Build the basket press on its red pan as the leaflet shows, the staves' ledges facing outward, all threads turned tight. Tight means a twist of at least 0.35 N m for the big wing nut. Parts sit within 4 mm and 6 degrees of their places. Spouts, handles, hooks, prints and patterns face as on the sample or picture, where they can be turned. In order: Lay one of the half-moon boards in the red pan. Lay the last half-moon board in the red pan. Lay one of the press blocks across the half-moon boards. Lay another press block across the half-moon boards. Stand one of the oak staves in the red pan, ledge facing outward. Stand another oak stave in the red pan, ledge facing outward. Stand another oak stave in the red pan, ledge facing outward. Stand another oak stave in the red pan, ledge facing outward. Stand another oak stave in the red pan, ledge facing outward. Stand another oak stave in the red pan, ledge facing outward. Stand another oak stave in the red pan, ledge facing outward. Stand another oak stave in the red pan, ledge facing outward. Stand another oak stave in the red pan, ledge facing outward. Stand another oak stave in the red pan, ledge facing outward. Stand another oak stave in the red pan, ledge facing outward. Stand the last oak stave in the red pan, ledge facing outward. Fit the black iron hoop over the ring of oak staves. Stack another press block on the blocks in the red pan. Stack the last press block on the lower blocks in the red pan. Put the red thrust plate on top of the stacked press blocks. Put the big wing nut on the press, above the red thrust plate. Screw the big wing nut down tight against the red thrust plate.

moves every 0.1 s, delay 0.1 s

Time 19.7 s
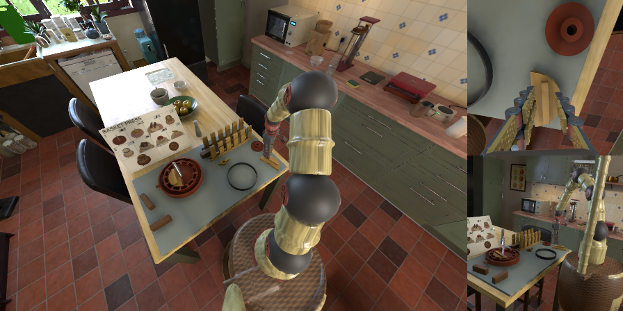C555 R553707396508599492562501578032e544559331

Re499499505
hold
hold
R499503498
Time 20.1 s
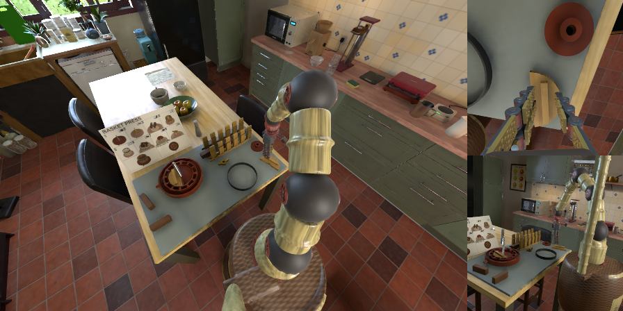C555 R553707396509599492562501578032e544559331

R498508498
R498514498501499500500
R499516499501499500487
R499514499
